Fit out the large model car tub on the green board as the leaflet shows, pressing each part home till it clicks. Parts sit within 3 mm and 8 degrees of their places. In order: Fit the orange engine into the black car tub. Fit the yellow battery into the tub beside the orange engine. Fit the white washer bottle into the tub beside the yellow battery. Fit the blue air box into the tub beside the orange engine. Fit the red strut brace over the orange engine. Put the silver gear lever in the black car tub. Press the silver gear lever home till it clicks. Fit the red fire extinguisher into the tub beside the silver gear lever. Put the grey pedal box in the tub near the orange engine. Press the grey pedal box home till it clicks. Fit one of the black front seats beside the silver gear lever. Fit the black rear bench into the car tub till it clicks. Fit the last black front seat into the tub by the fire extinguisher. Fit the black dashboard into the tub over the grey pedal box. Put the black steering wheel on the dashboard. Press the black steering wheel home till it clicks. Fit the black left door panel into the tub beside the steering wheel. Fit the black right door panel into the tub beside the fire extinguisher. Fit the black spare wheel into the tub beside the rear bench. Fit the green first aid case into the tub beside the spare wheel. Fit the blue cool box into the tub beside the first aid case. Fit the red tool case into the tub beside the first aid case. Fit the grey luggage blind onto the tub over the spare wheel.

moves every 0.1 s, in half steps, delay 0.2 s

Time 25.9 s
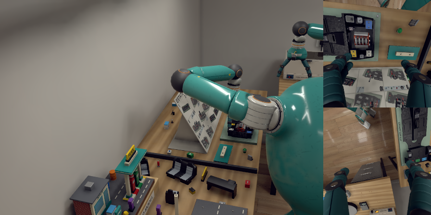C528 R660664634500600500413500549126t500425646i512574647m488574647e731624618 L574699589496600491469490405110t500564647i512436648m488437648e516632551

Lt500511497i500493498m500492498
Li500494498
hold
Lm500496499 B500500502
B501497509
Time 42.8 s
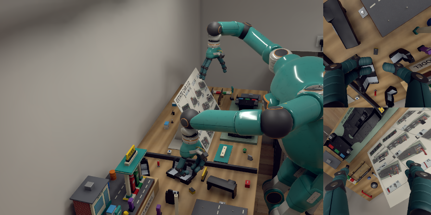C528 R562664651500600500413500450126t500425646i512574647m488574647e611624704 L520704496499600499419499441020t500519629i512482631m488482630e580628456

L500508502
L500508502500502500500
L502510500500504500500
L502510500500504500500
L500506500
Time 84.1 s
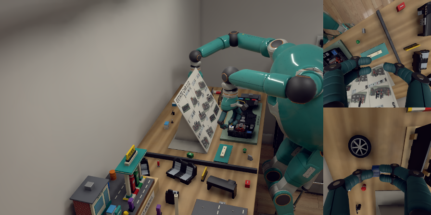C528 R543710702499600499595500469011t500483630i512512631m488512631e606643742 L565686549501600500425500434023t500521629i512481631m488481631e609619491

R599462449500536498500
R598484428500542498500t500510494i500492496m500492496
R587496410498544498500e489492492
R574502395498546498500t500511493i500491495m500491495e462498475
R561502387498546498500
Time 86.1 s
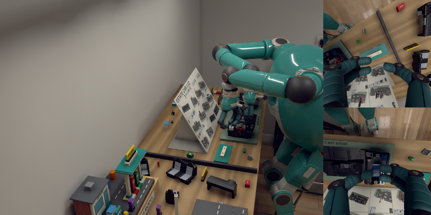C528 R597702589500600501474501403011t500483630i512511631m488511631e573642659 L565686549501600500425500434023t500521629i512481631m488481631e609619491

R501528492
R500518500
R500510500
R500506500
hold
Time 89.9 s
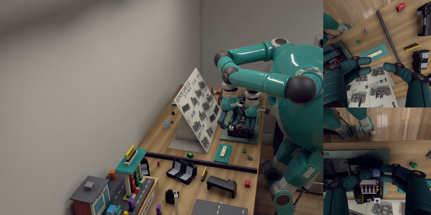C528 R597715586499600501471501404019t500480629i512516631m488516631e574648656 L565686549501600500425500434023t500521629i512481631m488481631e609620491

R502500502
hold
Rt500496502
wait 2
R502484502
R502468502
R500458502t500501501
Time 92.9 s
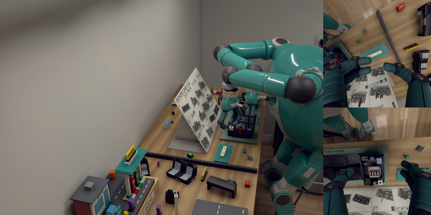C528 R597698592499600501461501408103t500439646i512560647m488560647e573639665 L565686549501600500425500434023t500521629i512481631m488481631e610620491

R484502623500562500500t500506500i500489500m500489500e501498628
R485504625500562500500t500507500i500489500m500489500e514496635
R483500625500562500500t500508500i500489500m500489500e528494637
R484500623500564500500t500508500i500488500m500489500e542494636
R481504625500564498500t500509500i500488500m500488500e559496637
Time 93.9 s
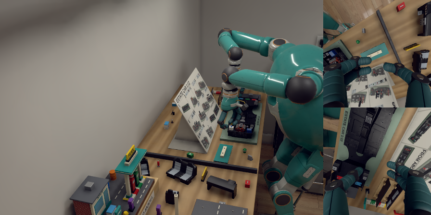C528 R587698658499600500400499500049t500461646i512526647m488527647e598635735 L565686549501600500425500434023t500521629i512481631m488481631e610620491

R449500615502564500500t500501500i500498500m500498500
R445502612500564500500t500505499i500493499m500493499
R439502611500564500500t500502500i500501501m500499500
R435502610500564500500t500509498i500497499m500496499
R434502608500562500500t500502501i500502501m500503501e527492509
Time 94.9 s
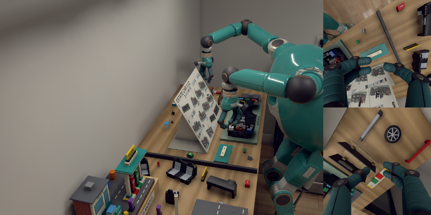C528 R556698720500600499466501594029t500476645i512522647m488522647e623632750 L565686549501600500425500434023t500521629i512481631m488481631e609619491

R438518596502558502500
R446534584502550500500
R464550554502532500500
R481560527502516500500
R492550509
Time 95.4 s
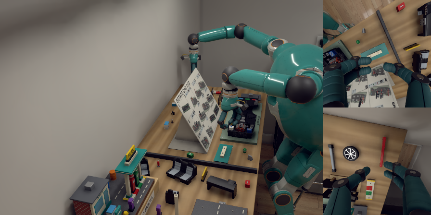C528 R540704746500600498518502598030t500476646i512523647m488523647e614639747 L565686549501600500425500434023t500521629i512481631m488481631e609619491

R498532502
R500516498
R500510498
hold
hold
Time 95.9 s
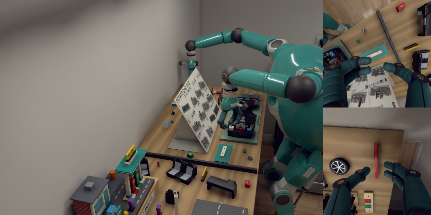C528 R539713748500600499522501598030t500476646i512523647m488523647e613642747 L565686549501600500425500434023t500521629i512481631m488481631e609619491

hold
R500500500
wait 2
R496516497502502502500t500503499i500498499m500498499e496496497
R495530495502504502500t500510497i500493498m500493498e494504497
R494530497t500504499i500497500m500497500
R500526500t500510497i500492498m500492498
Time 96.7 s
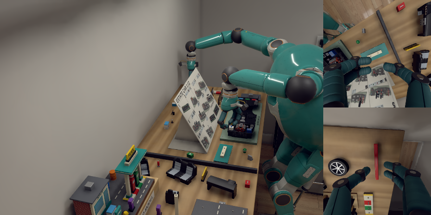C528 R538716748499600500523501597028t500477645i512522646m488522646e612642746 L565686549501600500425500434023t500521629i512481631m488481631e609619491

R500512500t500496502i500502501m500502501
R500510500
hold
hold
Rt500504500i500497500m500497500
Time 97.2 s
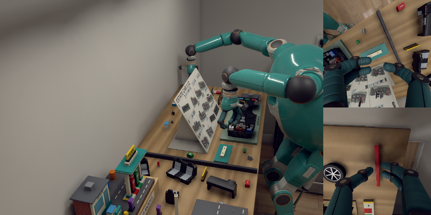C528 R538721748499600500524501597023t500480645i512519646m488519646e611644746 L565686549501600500425500434023t500521629i512481631m488481631e609619491

Rt500505500i500496500m500496500
Rt500505500i500496500
Rt500505500i500496500m500496500
Rt500505500i500496500m500496500
Rt500505500i500496500m500496500
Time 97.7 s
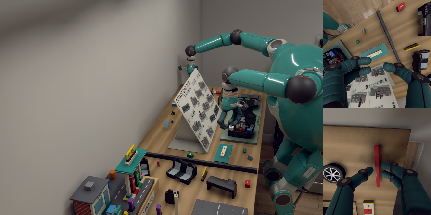C528 R538721748499600500523501597016t500484646i512516646m488517646e611644746 L565686549501600500425500434023t500521629i512481631m488481631e609619491

Rt500505500i500496500m500496500
Rt500505500i500496500m500496500
Rt500505500i500496500m500496500
Rt500500499i500501500m500499500
Rt500506497i500496498m500496498
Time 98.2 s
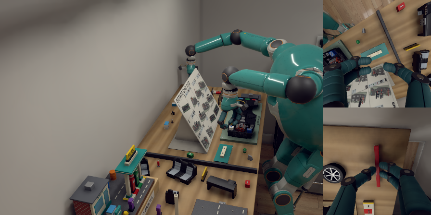C528 R538721748499600500524501597005t500490646i512512647m488512647e611644746 L565686549501600500425500434023t500521629i512481631m488481631e609619491

hold
Rt500507498i500495499
Ri500496499
Rt500503499m500498500
Rm500498500
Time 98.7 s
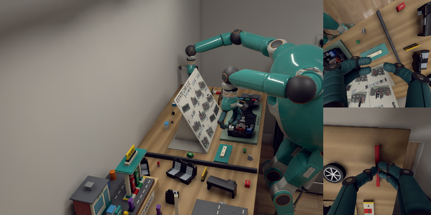C528 R538721748499600500524501597000t500496644i512509645m488509645e611644746 L565686549501600500425500434023t500521629i512481631m488481631e609619491

Rt500502499i500497499m500498500
Rt500503498m500497499
Rt500504498i500497499
R500500500t500505498i500496499m500496499
R500488500t500506497
R500472498t500506497i500495498m500495498
R503448496500498500500t500507497
R506432491502494500500t500508496i500494497m500494497
R518420471500482500500i500493497m500493497
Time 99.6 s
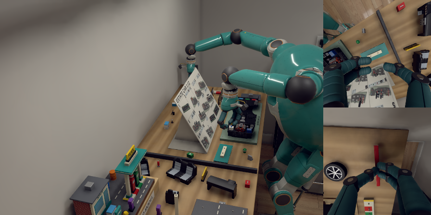C528 R538716747499600500523501597000t500496643i512508645m488508645e613642746 L565686549501600500425500434023t500521629i512481631m488481631e609619491

R532418447500468500500t500509495
R546438423500452498500t500510494i500492496m500492496
R560464405500440498500t500511494
R564484394500434498500i500491496m500491496e528478511
R566494392500432498500t500512493i500490496m500490496e520484504
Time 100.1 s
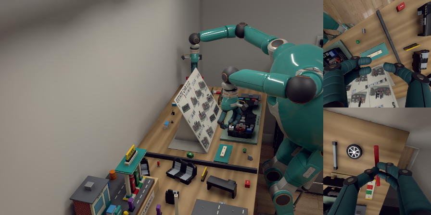C528 R546698734498600501494499600000t500496644i512507645m488508645e621633750 L565686549501600500425500434023t500521629i512481631m488481631e609619491

R566498392498432498500e506488499
R566498392498432498500t500514492i500489495m500489495
R565494390498432498500
R565498390498432498500t500515491i500488494m500488494
R559498389498432498500
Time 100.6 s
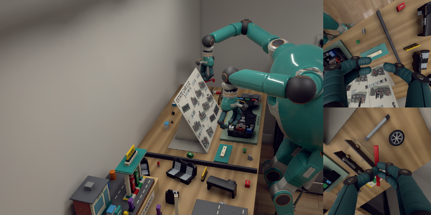C528 R564695704498600501435498576000t500496644i512507646m488507645e622630750 L565686549501600500425500434023t500521629i512481631m488481631e609619491

R555498386500432498500
R547496385500430498500e423506455
R543496384498430498500
R538496381498432498500
R532496378498432498500
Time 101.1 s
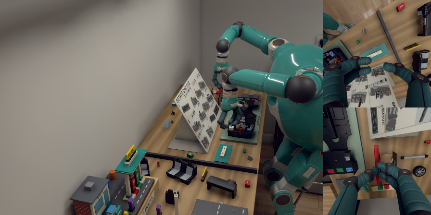C528 R578695673499600501402499520000t500496643i512507646m488507645e604632740 L565686549501600500425500434023t500521629i512481631m488481631e609619491

R526496377498432498500
R521496376500432500500
R517496375500432500500e427504373
R513496374498432500500e444500370
R513498374498432498500
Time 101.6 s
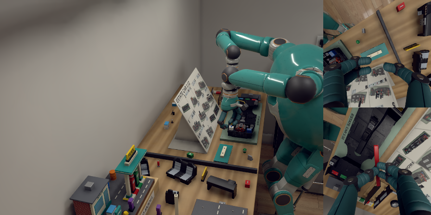C528 R586693639500600501410500457000t500496643i512507646m488507645e580636710 L565686549501600500425500434023t500521629i512481631m488481631e609619491

R510498376498432500500
R510498380498436500500
R510500390498440500500
R509518416498454500500
R505536448498472500500
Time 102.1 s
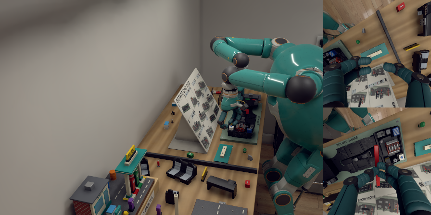C528 R588693605501600500452501412000t500496643i512507646m488507645e572637675 L565686549501600500425500434023t500521629i512481631m488481631e609619491

R502536476498486500500
R501526494
R500516500
R500510500
hold
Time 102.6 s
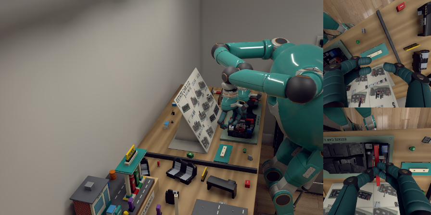C528 R589700595501600500470500405000t500496643i512507646m488507645e572642668 L565686549501600500425500434023t500521629i512481631m488481631e609619491

hold
hold
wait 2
R498512502500502500500
R498522502502504502500
R498522500
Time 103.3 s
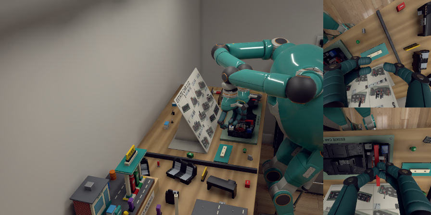C528 R589702595501600500469500405000t500496643i512507646m488507645e572643669 L565686549501600500425500434023t500521629i512481631m488481631e609619491

R498516498
R500510500
R500508502
hold
hold
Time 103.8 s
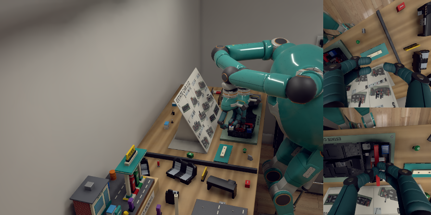C528 R589706595500600500468500405000t500496644i512507645m488507645e572645668 L565686549501600500425500434023t500521629i512481631m488481631e609619491

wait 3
R500508502
R500510502
R500514502
R500514502
R500516502
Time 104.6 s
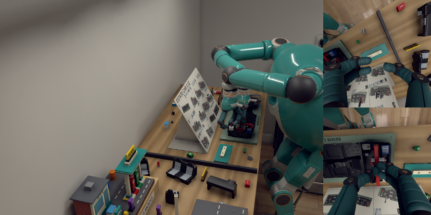C528 R589706595500600500468500405000t500496644i512507645m488507645e572645668 L565686549501600500425500434023t500521629i512481631m488481631e609619491

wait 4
R500508502
R500502502
R500500502t500509495i500494497m500494497e500492502
Rt500496500i500503500m500503500
Rt500486502i500510502m500510502
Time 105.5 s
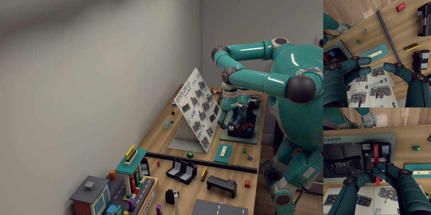C528 R589706595500600500468500405000t500496644i512507645m488507645e572645668 L565686549501600500425500434023t500521629i512481631m488481631e609619491

Rt500484502i500511502m500511502
Ri500511502
Rt500495501i500505501
R500500500t500499500i500501500
hold
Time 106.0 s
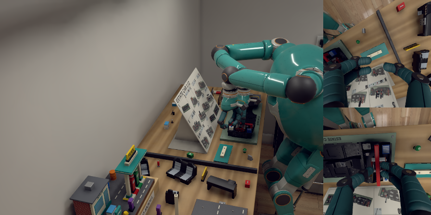C528 R589706595500600500468500405019t500481645i512518647m488517647e572644668 L565686549501600500425500434023t500521629i512481631m488481631e610619491

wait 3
Lt500502502i500498502m500498502
Lt500513512i500486511m500486511
Lt500533518i500466517m500466517
Lt500544514i500457514m500457514
Lt500537506i500462506m500462506
Lt500526499
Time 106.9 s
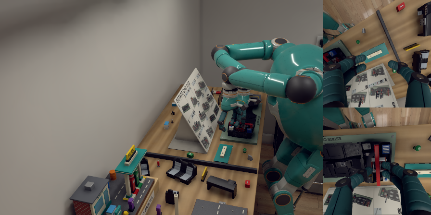C528 R589706595500600500468500405020t500481645i512518647m488518647e572644668 L565686549501600500425500434080t500549647i512452647m488452647e609619491

Lt500513498i500486498m500486498
hold
Li500496499m500496499
R500490500 L500492500t500492500i500509500m500509500
R500472502 L500476500t500488500i500512500m500512500
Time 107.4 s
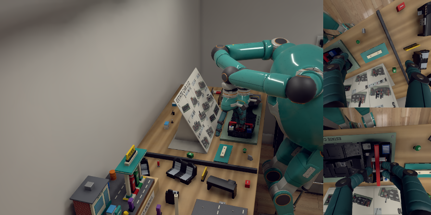C528 R589706595500600500468500405020t500481645i512518647m488518647e572644668 L565686549501600500425500434126t500575646i512426647m488426647e609619491

R497460518500506500500 L500458500i500511500m500511500
R492456543500514500500 L500442500t500491499i500510499m500510499
R486462577500524500500 L500424500t500493499i500510499m500510499
R481476604500532500500 L500408500t500494500i500511500m500511500
R478486622500536498500 L498402502t500494500i500505500m500505500
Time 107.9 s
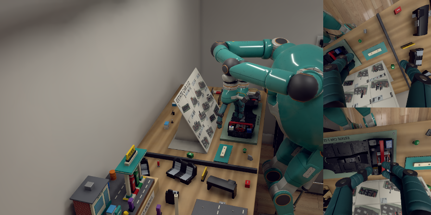C528 R587696605500600500459500409020t500481645i512518647m488518647e572639678 L565673549500600500425500434099t500560646i512444647m488444647e611617491

R477486626500538498500 L500404502t500493500i500505500m500505500
R479486628500540500500e542484636 L500420500t500492500i500504500m500504500
R479486628500540500500e557478632 L500442500t500501500i500503500m500503500
R479486626500540498500 L500460500t500496500i500508500m500508500
R477486626502540498500 L500472500t500498500i500501500m500501500e499486508
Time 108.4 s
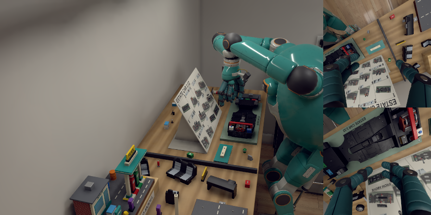C528 R582692639500600499429499430020t500481645i512518647m488518647e582636714 L565650549501600500425501434083t500551646i512451647m488451647e610612494

R477486628502538500500 L500484500t500496500i500503500m500503500
R477486626500538500500 Li500497500m500497500
R478486624500538500500
R479486618502536500500
R484490601502532498500 Li500499500
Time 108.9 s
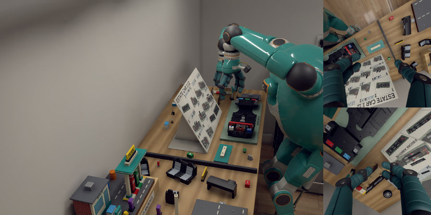C528 R576688674500600499408499460020t500481645i512518647m488518647e608632742 L565646549501600500425501434079t500549646i512453647m488453647e610610495

R486492577502524500500
R488494553502516500500
R494496533500510500500
R496498520500506500500
hold
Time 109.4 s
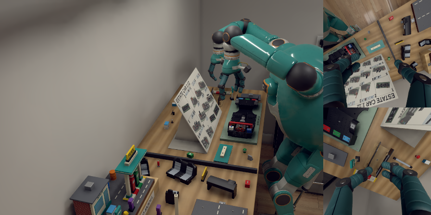C528 R573686693500600499402500479020t500481645i512518647m488518647e623629749 L565646549501600500425501434079t500549646i512453647m488452647e610610495

hold
hold
hold
hold
B499502495
B499505487
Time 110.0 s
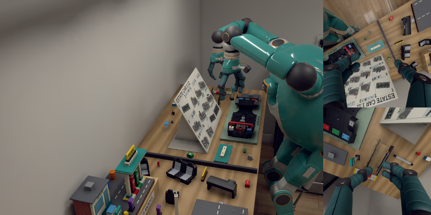C528 R573686694500600499402500480020t500481645i512518647m488518647e624629750 L565646549501600500425501434079t500549646i512453647m488452647e610610495

B498509477
B497513468
B496517460
B495520452
B495523445
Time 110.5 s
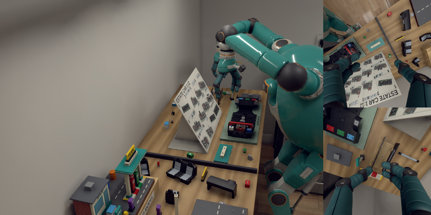C528 R582686697500600499401500490020t500481645i512518647m488518647e637629748 L560646554501600500419501441079t500549646i512453647m488452647e599610495

B494525438
B494527432
B494529428
B494531424
B493532421
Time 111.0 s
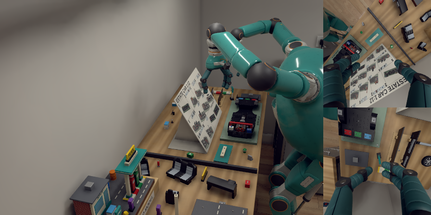C528 R605686701499600499401500514020t500481645i512518647m488518647e671629736 L549646567501600500407501462079t500549646i512453647m488452647e573610500

L498500500 B493533420
B493533420
B494533420
B494532422
B494531425
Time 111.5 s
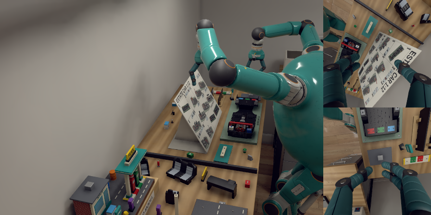C528 R634686697499600499410500543020t500481645i512518647m488518647e708629711 L541646586501600500400501492079t500549646i512453647m488452647e544610516

B494529429
B494527433
B494524439
B495521446
B496519454
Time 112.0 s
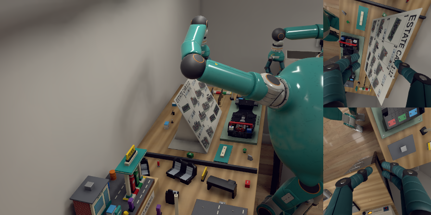C528 R658686687499600500424500565020t500481645i512518647m488518647e733629681 L538646604501600499402501518079t500549646i512453647m488452647e523610535

B497516462
B497512471
B498508479
B499504489
hold
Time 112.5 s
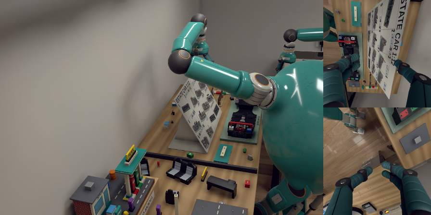C528 R668686679499600500434500575020t500481645i512518647m488518647e742629663 L539646614501600499405501531079t500549646i512453647m488452647e515610548

hold
hold
hold
hold
hold
hold
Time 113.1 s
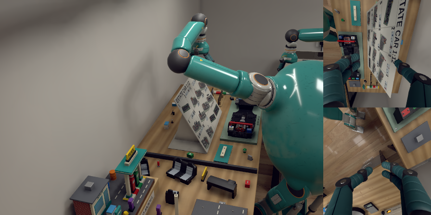C528 R669686679499600500434500575020t500481645i512518647m488518647e742629663 L539646614500600499405501532079t500549646i512453647m488452647e514610548

L484500507502492498500t500492500i500508500m500508500
L466498518505484497500t500488500i500512500m500512500
L448498527505478493500i500512500m500512500
L434500537508470491500t500490500i500512500m500512500
L418508546510462490500t500489500i500512500m500512500
L408522550508456487500t500499500i500501500m500501500
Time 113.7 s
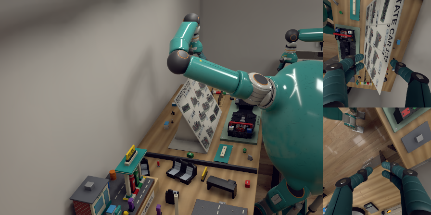C528 R669686679499600500434500575020t500481645i512518647m488518647e742629663 L529646620505600504401504516056t500537646i512465647m488464647e514612548

L406544550508456487500t500492498i500506499m500505499
L412564547508460487500t500495500i500504500m500505500
L430586538506468489500t500492498i500506499m500506499
L450604528505478493500t500499500i500502500m500502500e490526508
L470610517503486494500t500496499i500503499m500503499e492526501
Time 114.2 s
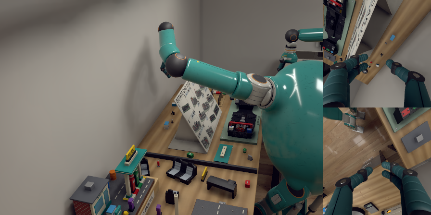C528 R669686679499600500434500575020t500481645i512518647m488518647e742629663 L506660633514598514404517479037t500527645i512473646m488473646e511617553

L486604508t500491498i500507498m500507498e492526499
L495590503502498500500t500498500i500502500m500502500e494520499
L500568500t500503501i500499501m500499501
L502544498
L500526500
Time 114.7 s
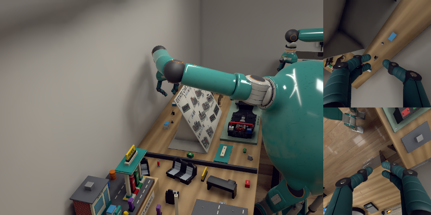C528 R669686679499600500434500575020t500481645i512518647m488518647e742629663 L502685636515597516406519473029t500523644i512477646m488477646e510623554

L500514500
L500508500
L500504500
hold
hold
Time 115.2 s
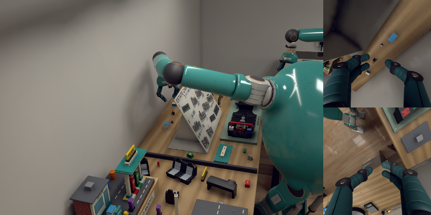C528 R669686679499600500434500575020t500481645i512518647m488518647e742629663 L502690636515597517406519473034t500527645i512475646m488475646e509624554

hold
Le504488503
Le505482507
Le507476507
Le508474510
Le509474508
Le509476506
